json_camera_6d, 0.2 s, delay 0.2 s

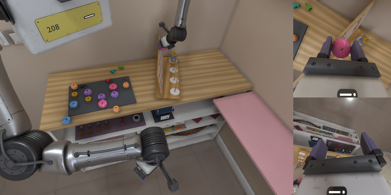R 18 239 582, -1 65 76, -73 52 -45, 94. L 105 -337 1066, -37 4 93, 84 -40 36, 53. Base. Camera 1679, 1 -65 -76
{"right": {"position": [0.018, 0.239, 0.582], "rotation": [0.687, 0.559, -0.464, -0.726, 0.518, -0.452], "gripper": 0.094}, "left": {"position": [0.105, -0.337, 1.066], "rotation": [-0.387, -0.915, -0.112, 0.844, -0.400, 0.356], "gripper": 0.053}, "base": [0.000, 0.000, 0.000]}

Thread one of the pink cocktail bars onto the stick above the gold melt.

{"right": {"position": [0.018, 0.239, 0.582], "rotation": [0.687, 0.559, -0.464, -0.726, 0.517, -0.452], "gripper": 0.094}, "left": {"position": [0.172, -0.378, 1.146], "rotation": [-0.637, -0.720, -0.275, 0.494, -0.655, 0.572], "gripper": 0.050}, "base": [0.000, 0.000, 0.000]}
